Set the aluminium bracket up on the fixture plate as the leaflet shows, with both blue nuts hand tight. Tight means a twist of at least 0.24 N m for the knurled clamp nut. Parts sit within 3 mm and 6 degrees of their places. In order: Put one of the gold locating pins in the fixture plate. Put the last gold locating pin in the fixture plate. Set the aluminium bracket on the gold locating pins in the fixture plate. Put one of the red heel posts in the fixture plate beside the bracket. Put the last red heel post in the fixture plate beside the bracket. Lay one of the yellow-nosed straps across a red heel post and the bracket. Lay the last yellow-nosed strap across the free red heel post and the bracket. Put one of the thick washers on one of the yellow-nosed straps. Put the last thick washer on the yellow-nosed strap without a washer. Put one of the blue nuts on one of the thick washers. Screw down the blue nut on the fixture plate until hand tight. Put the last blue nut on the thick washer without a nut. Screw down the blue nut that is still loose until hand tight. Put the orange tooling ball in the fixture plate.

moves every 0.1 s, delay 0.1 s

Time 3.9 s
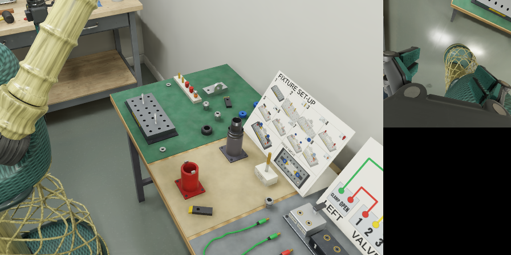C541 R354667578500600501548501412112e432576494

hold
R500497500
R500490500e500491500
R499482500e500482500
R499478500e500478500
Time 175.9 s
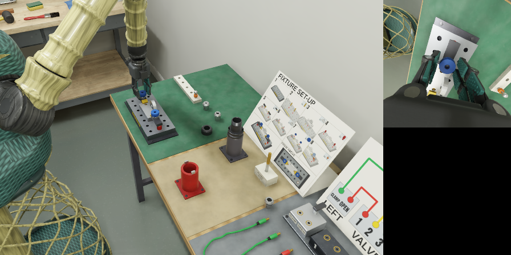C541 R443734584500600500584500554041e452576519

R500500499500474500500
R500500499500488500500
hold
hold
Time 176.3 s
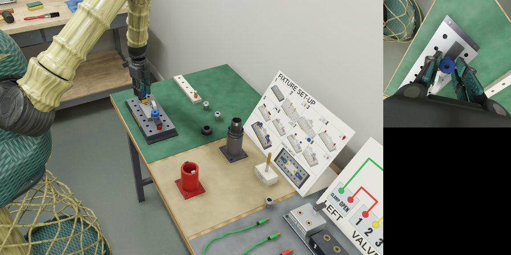C541 R443733584500600500567500575033e456578517

hold
R499500500500504500500
R499500500500509500500
R499500500500513500500
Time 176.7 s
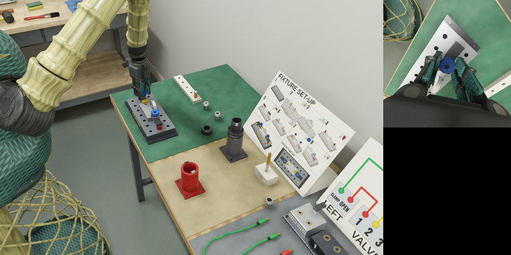C541 R443734584500600500569500573034e455577518

R499500500500512500500
R499500499500508500500
hold
hold
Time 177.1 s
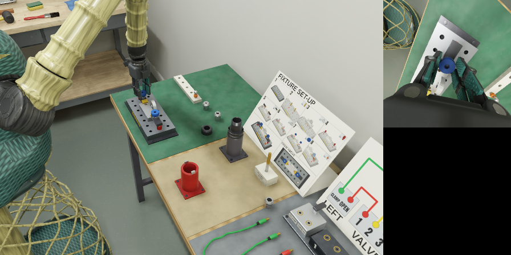C541 R443734584500600500577499563034e453576519

R499500500499501500514
R499500500499501500511
hold
hold
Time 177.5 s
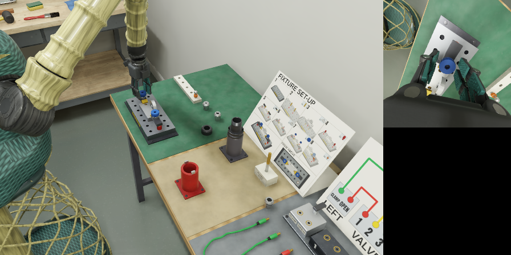C541 R442734584501600500578500563045e453576519

hold
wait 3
R500501499
hold
R500500500
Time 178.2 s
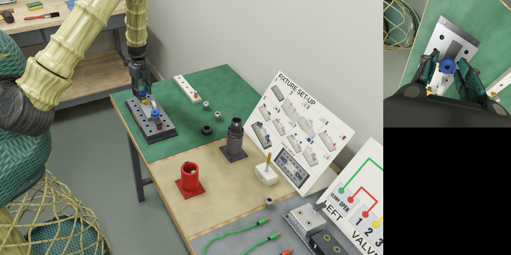C541 R443734584500600500578500563045e453576519

hold
hold
R501488500
R506477502500500500491
R521477507501498500500
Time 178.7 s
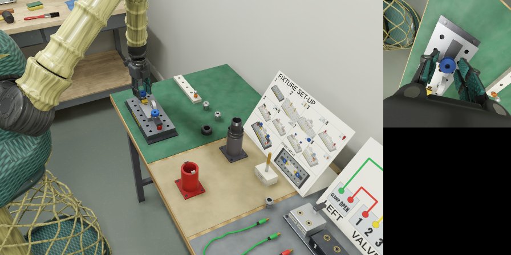C541 R443730584500600500578500563045e454574515

R537485512500495501500
R548495515500493501500
R551504516500493500500
R549509516500493500500
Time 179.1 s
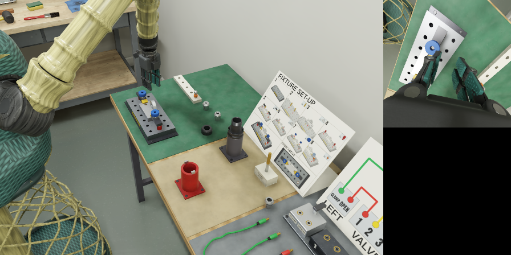C541 R460725589500600500573500568036e466581508

R548511516500492500500
R549513516500492499500
R550515516501493499500e518528503
R548514516501493499500
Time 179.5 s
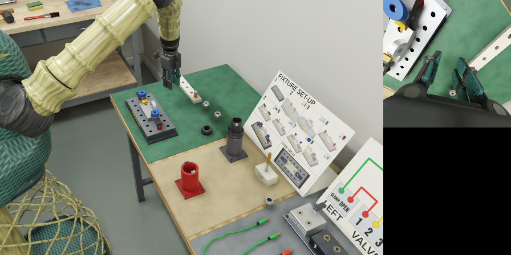C541 R482730596499600499565501576036e477595507

R544512515501493499500
R535509512501495499500
R525507508500496500500
R512503505
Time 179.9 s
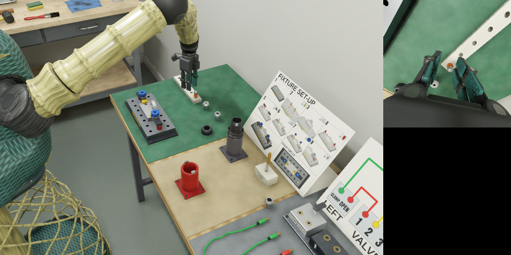C541 R500735601500600500558501582036e483606508

R502501502
hold
hold
hold
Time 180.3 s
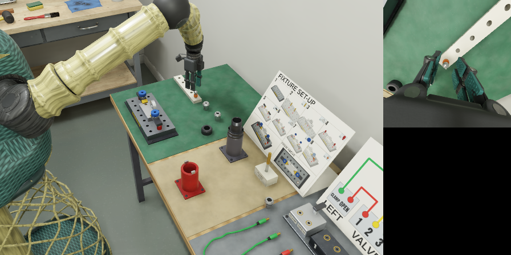C541 R501736602499600500557501582036e483606508

hold
R500508501
R500515501
R500520501
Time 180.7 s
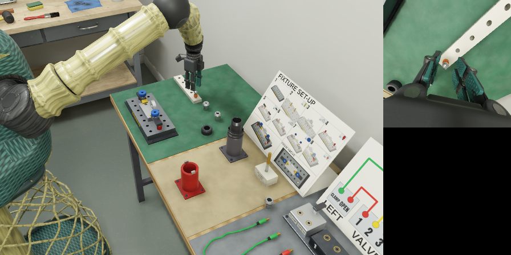C541 R501738602500600500557500582036e483608509

R500519500
R499517499
R499514500
R499509500
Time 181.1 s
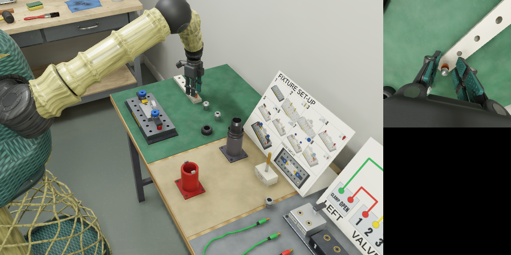C541 R502746602500600500557501582036e484613512

hold
hold
R500499500501500499464
hold
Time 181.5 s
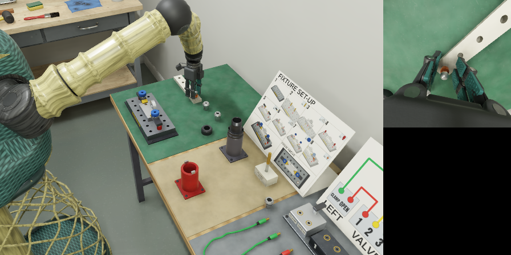C541 R502748602500600500557500582036e484613512

R499499500500500500500
R499500500
hold
hold
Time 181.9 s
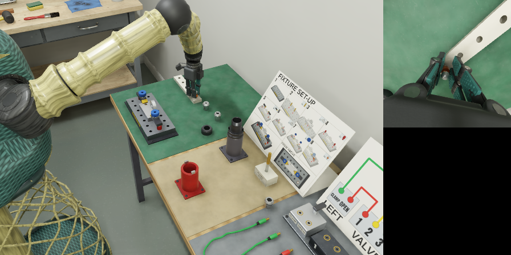C541 R502748602500600500557500582019e484613512

R500493500
R500484500
R498477498
R495474494500499500500
